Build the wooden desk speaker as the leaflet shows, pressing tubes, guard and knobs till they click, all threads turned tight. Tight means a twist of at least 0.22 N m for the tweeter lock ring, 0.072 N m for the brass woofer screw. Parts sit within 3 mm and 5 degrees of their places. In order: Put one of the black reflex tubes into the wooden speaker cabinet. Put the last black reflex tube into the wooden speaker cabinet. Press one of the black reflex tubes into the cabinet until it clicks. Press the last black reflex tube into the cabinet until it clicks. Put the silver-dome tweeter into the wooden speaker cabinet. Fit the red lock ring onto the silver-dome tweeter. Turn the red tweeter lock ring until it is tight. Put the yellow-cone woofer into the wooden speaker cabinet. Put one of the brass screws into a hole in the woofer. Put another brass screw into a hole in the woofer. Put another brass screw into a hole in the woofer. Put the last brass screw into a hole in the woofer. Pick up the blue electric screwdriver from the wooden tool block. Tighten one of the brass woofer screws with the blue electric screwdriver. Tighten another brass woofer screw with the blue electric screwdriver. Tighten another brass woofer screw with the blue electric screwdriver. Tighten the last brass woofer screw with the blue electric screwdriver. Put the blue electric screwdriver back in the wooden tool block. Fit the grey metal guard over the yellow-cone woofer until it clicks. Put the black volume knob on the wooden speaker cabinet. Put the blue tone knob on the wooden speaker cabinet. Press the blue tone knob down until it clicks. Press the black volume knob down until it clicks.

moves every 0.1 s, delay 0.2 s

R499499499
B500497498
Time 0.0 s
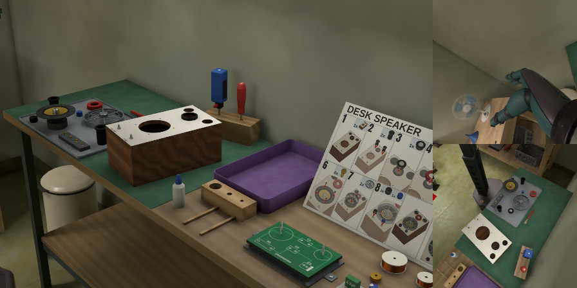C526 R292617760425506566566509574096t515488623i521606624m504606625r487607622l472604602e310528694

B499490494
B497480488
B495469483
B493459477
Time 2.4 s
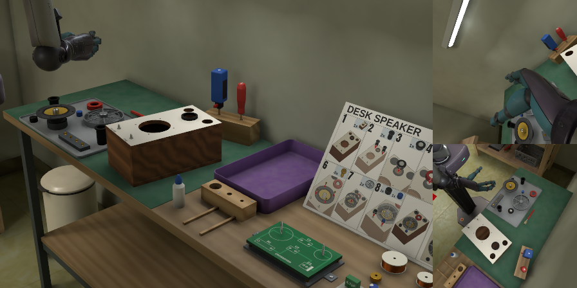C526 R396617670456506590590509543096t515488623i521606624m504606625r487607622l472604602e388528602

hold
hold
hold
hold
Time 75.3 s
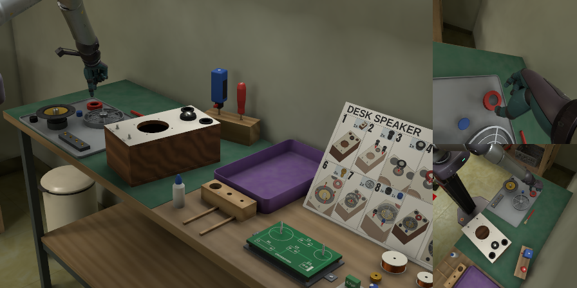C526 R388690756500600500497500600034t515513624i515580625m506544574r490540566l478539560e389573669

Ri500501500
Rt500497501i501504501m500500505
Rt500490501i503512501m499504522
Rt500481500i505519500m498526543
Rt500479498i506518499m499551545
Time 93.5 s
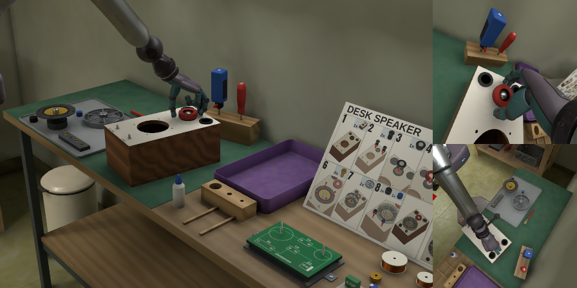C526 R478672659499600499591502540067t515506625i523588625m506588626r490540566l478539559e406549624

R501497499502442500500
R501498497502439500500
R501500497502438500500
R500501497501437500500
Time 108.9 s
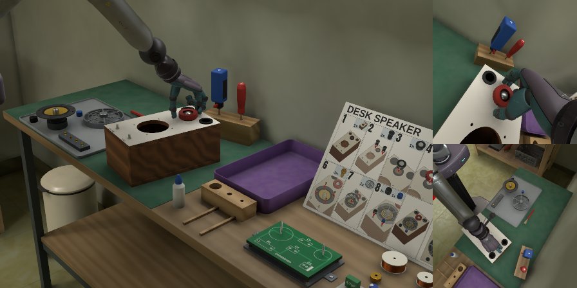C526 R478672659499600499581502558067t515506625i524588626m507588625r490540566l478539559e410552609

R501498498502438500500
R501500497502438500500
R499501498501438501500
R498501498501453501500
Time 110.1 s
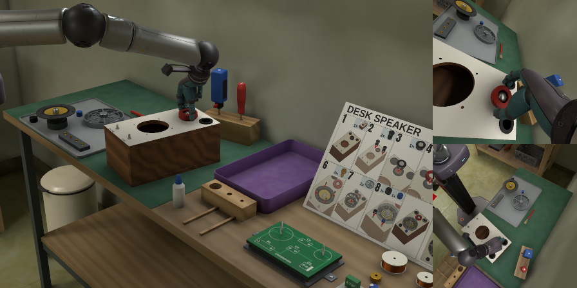C526 R479671658500600500464499593067t515506625i524588626m507588625r490540566l478539559e421590592

Ri500496500m500495500
R499499500t500503500i500495500m500495500
Rt500504500i500495500m500495500
Ri500495500m500495500
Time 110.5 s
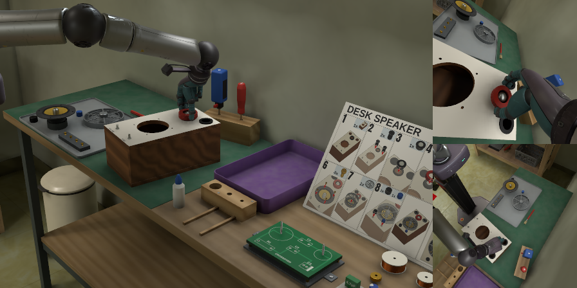C526 R479671658500600500464500593060t515509625i524584626m507583625r490540566l478539559e421590592

Rt500499500i500495500m500495500
Ri500495500m499500500
Rt500501500i500499500m500499500
Rt500508499i500499499m500498499r500500499
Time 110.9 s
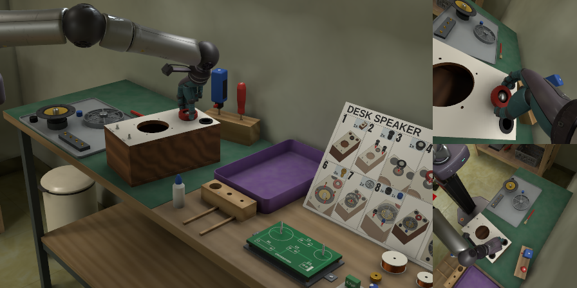C526 R479671658500600500464499593054t515510625i524578626m507579625r490540566l478539559e421590592

Rt500514499i499496499m500494499r500500497l501501498
Rt500516498i499494499m500493498
R499499500500506500500i499493500r500500497l501501497
R499499500500525500500t500515498i500492499m500491498r500500497
R499499500499545500500r500500497l500500498
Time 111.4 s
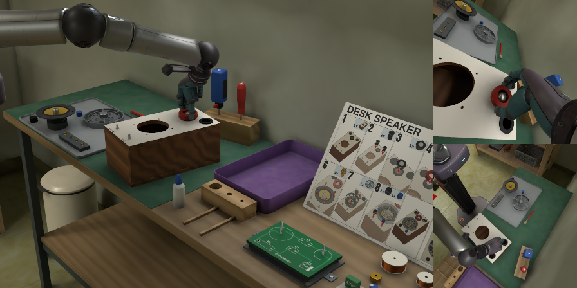C526 R479671658500600500464500593052t516512624i524578625m506579625r490540564l479539558e421590592

R499499500500558499500r500500497l500500498
R499499499500562499500m499492499r500500497l500500498
R498500500500563499500
R498501499500561500500t502515499r500501497l500501498
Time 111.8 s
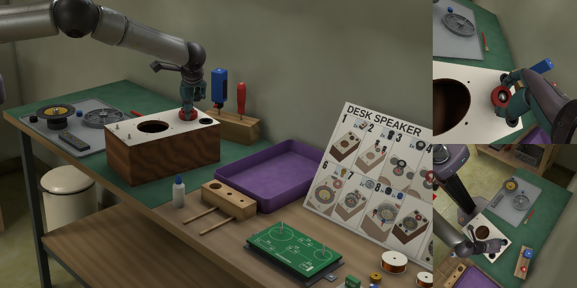C526 R479671658499600499507501600051t515512624i524577625m507578625r490540561l479540555e418580585

R498500499500556500500
R498500498500551500500
R498500498499548499500t504515498i499492499m500491498r499501499l500501498
R498500498499546499500
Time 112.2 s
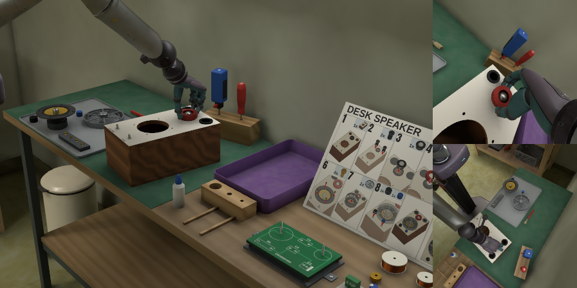C526 R479672659499600500566501575051t513512624i524577625m506579625r490541558l479541553e412557599

R498500498499544500500
R498500498499544500500t501513499m500490498r500502499
R498500499499546500500e443544615
R498499500498548500500
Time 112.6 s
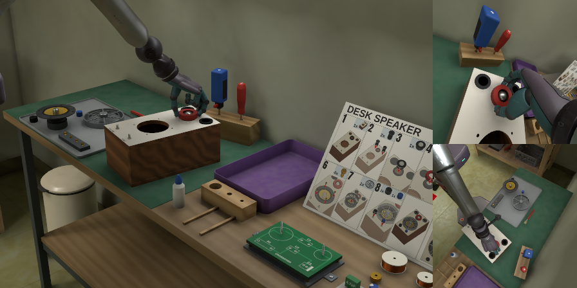C526 R479672658499600501598500520051t517513624i524579625m506579625r490542556l478542551e401550637

R498499500498552500500
R498499501498557500500t497514498
R498499502499561500500
R498499502499562500500
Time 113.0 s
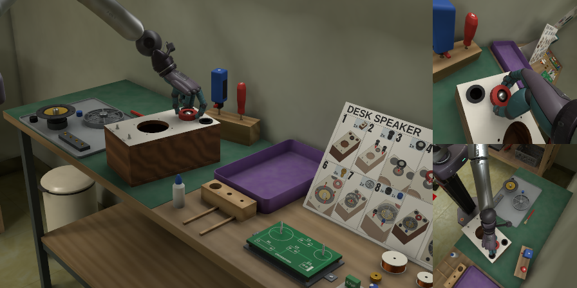C526 R479672658499600501593501463051t519512625i525578625m507578625r490543556l478542551e382567672

R498500501499563500500
R497500500499559500500
R497500499500542501500
R497499499500521501500
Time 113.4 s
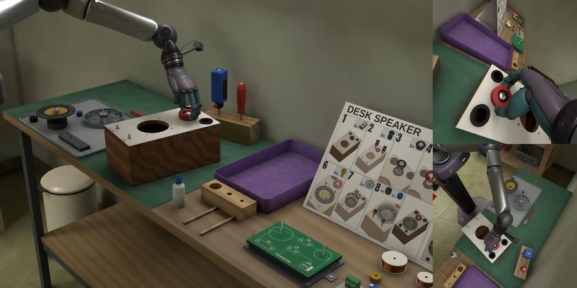C526 R479672658500600500543500410051t515512624i524578625m507578625r490543556l478542551e381591679

hold
hold
hold
hold
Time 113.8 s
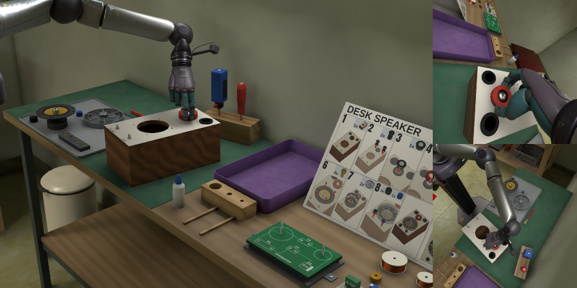C526 R479672658500600499507499400051t516512624i524578625m507578625r490543556l478542551e389596673

hold
Rt500507500i499496500m500496500
Rt500501500i500499500m500499500
Rt500498500i500502500m500502500
Rt500496500i500504500m500504500
R499500500t499492500i500509500m500509500r500499502l500499501
Rt499494500i499510500r500496504l501498505
Rt499497500i499506500r500499505l500499504
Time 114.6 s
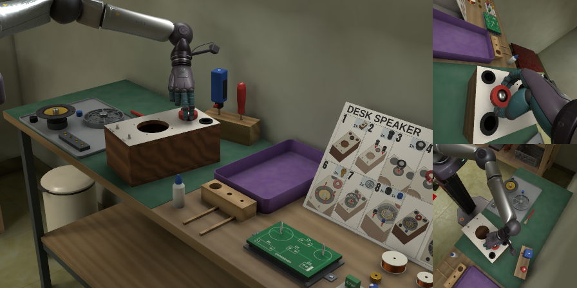C526 R479671658500600499507499400055t517510624i525580625m507581626r490543556l478542551e389596673

Ri499501500m499501500r500499503l501498504
R499498499t499501500r500501504l500499504
R499495499l501499504
R499494499501489500500r500501503
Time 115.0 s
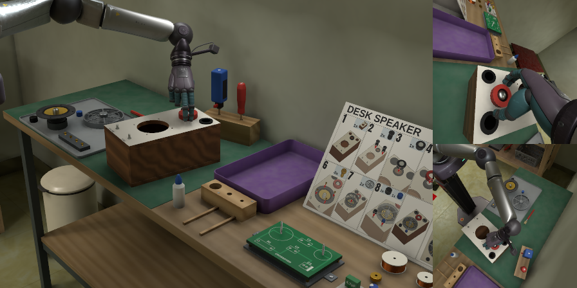C526 R479672658500600500507500400069t516505624i524589625m507588626r490541560l478540555e389596673

R500496499501469500500r500500502
R500498499500450500500l500500501
R499498499500441499500r500499501e463466520
R499498499499438499500r500499501
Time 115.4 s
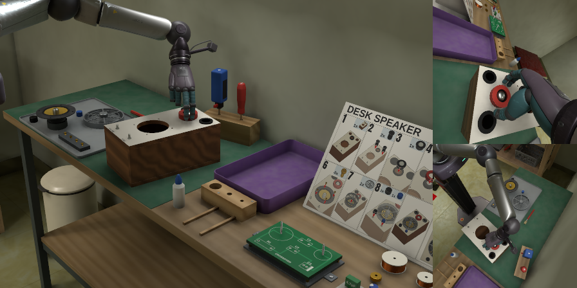C526 R479670658499600501520501402068t515505624i524588625m506588626r490542564l479539559e386593676

R499499498500438499500
R499500498500440499500
R499500497500446499500r500500501
R499499498500450499500
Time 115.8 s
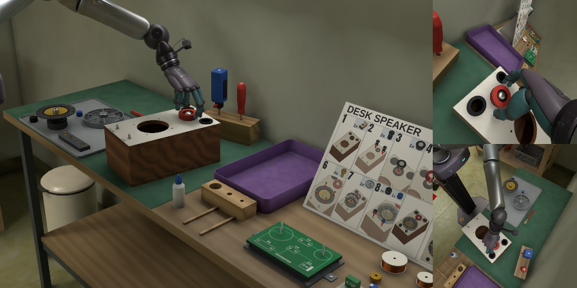C526 R479671658499600500580501441068t515505624i524588626m506588626r490540565l479539559e377578679

R500498500500454499500
R501496501501456499500
R501496502501457499500
R501496501502457499500
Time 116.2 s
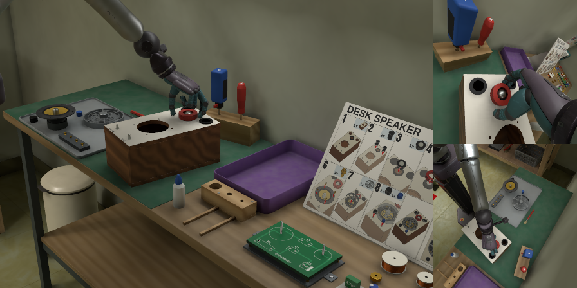C526 R478672657498600499600502499068t515505624i524588626m506588626r490540566l479539559e393554654

R501496501502455499500
R501496500502453500500
R502496500502448500500e524550398
R502497499502443500500e519563416
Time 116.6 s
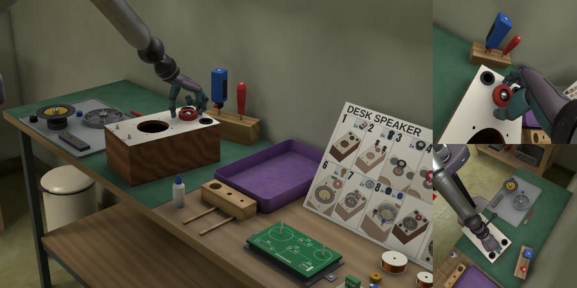C526 R478672659499600498587502550068t515505624i524588626m506588626r490540566l479539559e408550616

R502498498502439500500
R501499497502438500500
R500501497502438500500
R499502497501443500500
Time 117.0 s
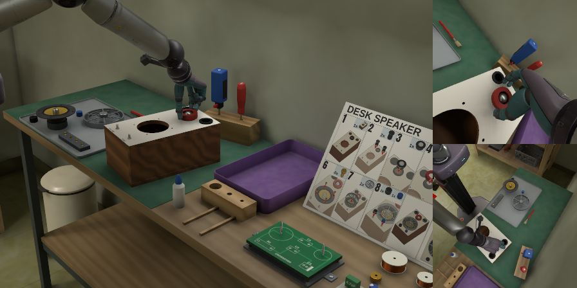C526 R479671659500600498546502589067t515505624i524588626m506588626r490540566l479539559e415569587

R498501498501461501500
R497500499500480501500
hold
R498499499500499500500
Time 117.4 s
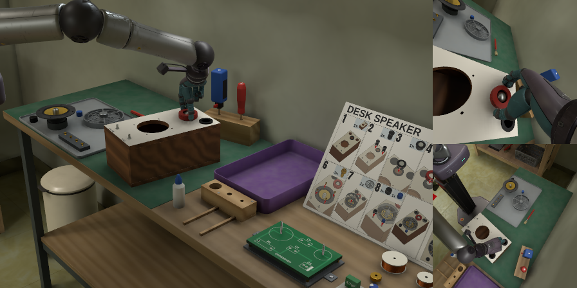C526 R479671659501600500471500596067t515505624i524588626m506588626r490540566l479539559e420587591

hold
Rt500505500i500496500m500495500
hold
Ri500495500m500495500
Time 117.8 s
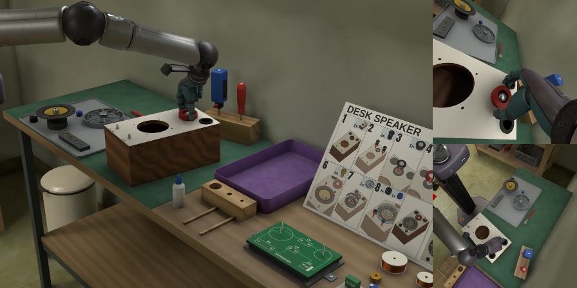C526 R479671658500600500466500594067t515505624i524588626m506588626r490540566l479539559e421589592

Rt500504500i500495500m500495500
Rt500504500i500495500m500495500
Rt500499500i500495500m500494500
Rt500499500i500495500m500494500
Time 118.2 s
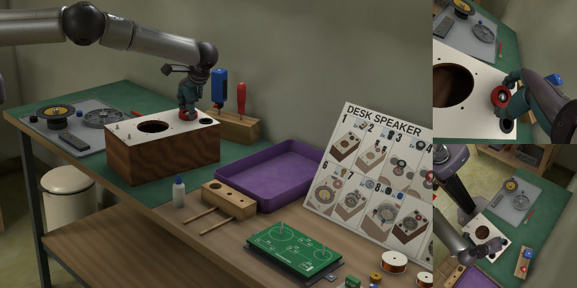C526 R479671658500600500466500594057t515510624i524583626m506582626r490540566l479539559e421589592

Ri500495500m500499499
Rt500504500i500499500m500498499
Rt501511499i500498499m500496498r500500498l500500499
Rt501516498i499496499m500493498r500500497l501500497
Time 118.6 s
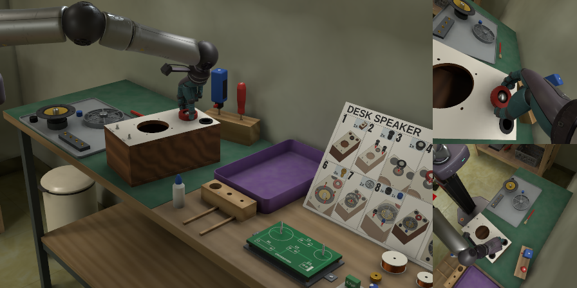C526 R479671659500600500466500594054t515509624i524578626m506578626r490540566l479539559e421589592

Rt501515498i499494499m500492498
R498499500500505500500t501515498i499492499m500491498r500500497
R499499500500523500500i499491499r500500497l501500497
R499499500500543500500
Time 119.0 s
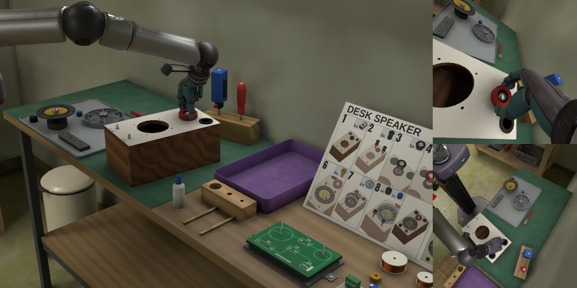C526 R479671658500600500466500594051t515512624i524578625m506578625r490540563l479539557e421589592

R499499499500557500500i499493499r500500497
R498499499500562500500r500500497l500500498
R498500500500563500500
R497500499500562500500r500501497l500501498
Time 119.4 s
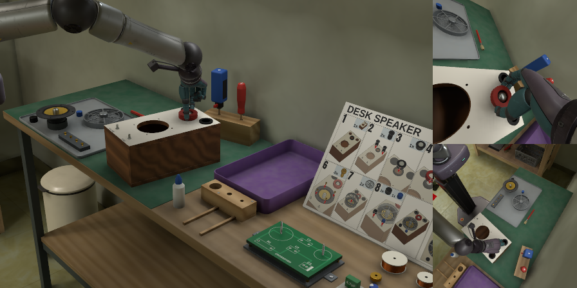C526 R479671658500600499516501599050t515512624i524578625m506578625r491540560l480539554e418579585

R497500499500557499500
R497500498500552499500
R497500498499547499500
R498500498499545500500t503514499i499491499m500490498r499501499l500501499
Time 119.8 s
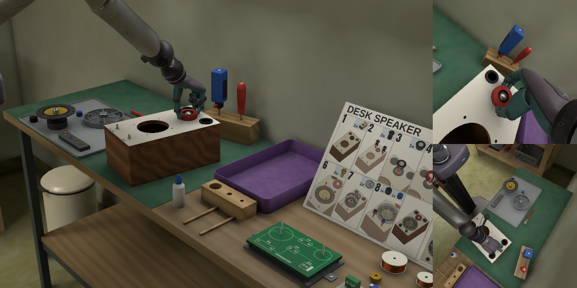C526 R479672659499600500572501569050t514513624i524578625m506579625r491541557l479540552e412557600

R498500498499543500500
R498500498499543500500
R497500499499545500500e444541614
R498500499499547500500t498513499r500502499l500501500
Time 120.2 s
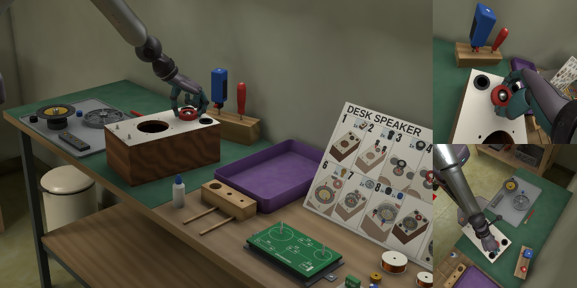C526 R479672658499600501599501514050t516514624i524579625m506579625r490542556l479541551e401550636

R498499500498552500500
R498499501498557500500e459584564
R498499502498560500500
R498500501499562500500
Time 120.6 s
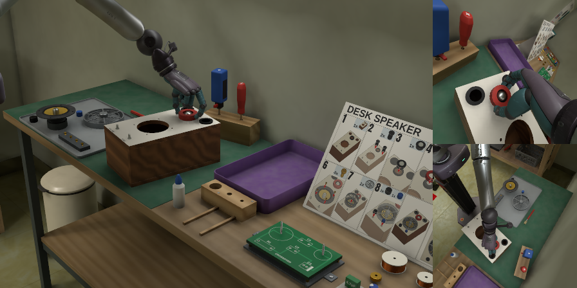C526 R479672658499600501590501457050t517512625i524578625m506577625r490543556l478542551e383566671

R498500500499563500500
R497500500500562500500
R497500500499545500500
R497499500500525501500
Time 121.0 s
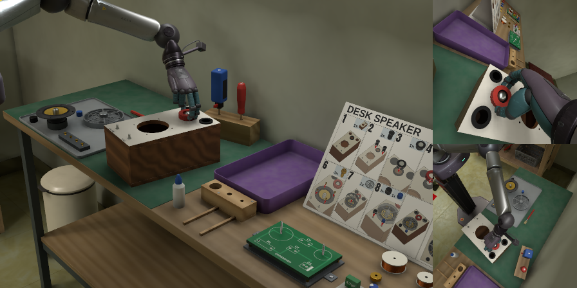C526 R479672658500600500536500407050t515513625i524578625m506578625r490543556l478542551e381589679

hold
hold
R498500500
hold
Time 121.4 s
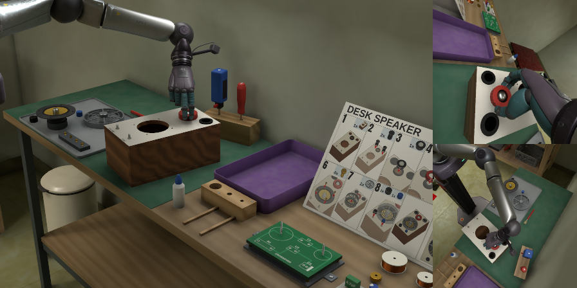C526 R479671658500600500505500400050t515513625i524578625m506578625r490543556l478542551e390595673

hold
Rt500509499i499495499m500495499
Rt500501500i500499500m500499500
Rt500498500i500502500m500502500
Rt500496500i500503500m500503500
Rt500492500i500508500m500508500r500499501l500499501
Rt499494500i499509500m500509500r500499502
Rm500506500r500498506l501498505
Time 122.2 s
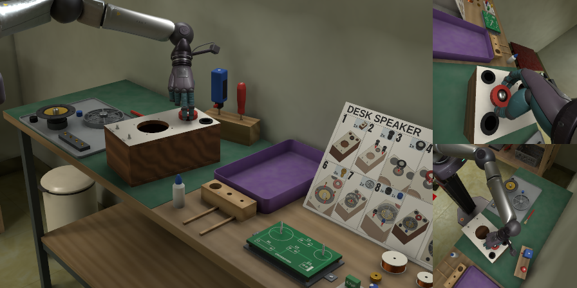C526 R479672658500600500505500400056t516510625i524581625m506581626r490543556l478542551e390595673

Ri500502500r500499504l500499504
R500498499r500498507l500500504
R499496499t500501500i500499500l500499504
R499494499500492500500r500499504l501499504
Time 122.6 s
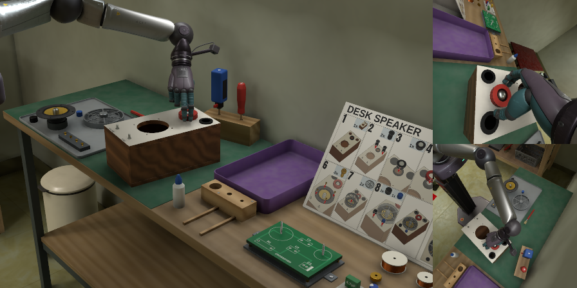C526 R479672658500600500505500400068t515505625i524589625m506588626r490541560l478540555e390595673

R500495499500472500500r500500502
R500497499500453499500e462479526
R499498499500441499500m501500500
R499498498499437499500
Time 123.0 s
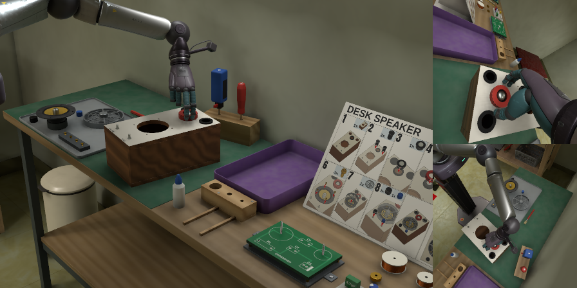C526 R479670658499600501524501403067t515506625i524588625m506588626r490540566l479539559e387593675

R499499498499437499500
R499500497499439499500
R499500498500444499500
R499500498500449499500
